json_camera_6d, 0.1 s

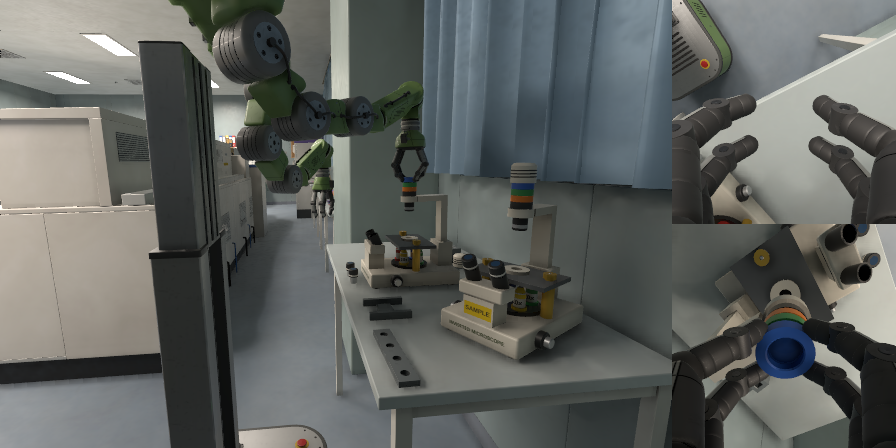R 243 -151 1151, 3 98 17, -91 -4 41, 25, tips 19 -19 146, 18 22 146, -18 21 146, -18 -19 146. L -53 -47 1463, 2 99 17, 40 -16 90, 42, tips 19 29 146, 18 -29 146, -18 -29 146, -18 29 147. Base. Camera 1195, -2 -99 -17
{"right": {"position": [0.243, -0.151, 1.151], "rotation": [-0.412, 0.170, -0.895, -0.911, -0.041, 0.411], "gripper": 0.025, "thumb": [0.019, -0.019, 0.146], "index": [0.018, 0.022, 0.146], "middle": [-0.018, 0.021, 0.146], "ring": [-0.018, -0.019, 0.146]}, "left": {"position": [-0.053, -0.047, 1.463], "rotation": [-0.916, -0.053, 0.397, 0.400, -0.161, 0.902], "gripper": 0.042, "thumb": [0.019, 0.029, 0.146], "index": [0.018, -0.029, 0.146], "middle": [-0.018, -0.029, 0.146], "ring": [-0.018, 0.029, 0.147]}, "base": [0.000, 0.000, 0.000]}

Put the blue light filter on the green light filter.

{"right": {"position": [0.243, -0.147, 1.152], "rotation": [-0.411, 0.170, -0.896, -0.911, -0.041, 0.410], "gripper": 0.010, "thumb": [0.018, -0.004, 0.141], "index": [0.019, 0.000, 0.138], "middle": [-0.017, 0.000, 0.138], "ring": [-0.017, 0.001, 0.137]}, "left": {"position": [-0.053, -0.047, 1.463], "rotation": [-0.916, -0.053, 0.397, 0.400, -0.161, 0.902], "gripper": 0.042, "thumb": [0.019, 0.029, 0.146], "index": [0.018, -0.029, 0.146], "middle": [-0.018, -0.029, 0.146], "ring": [-0.018, 0.029, 0.146]}, "base": [0.000, 0.000, 0.000]}
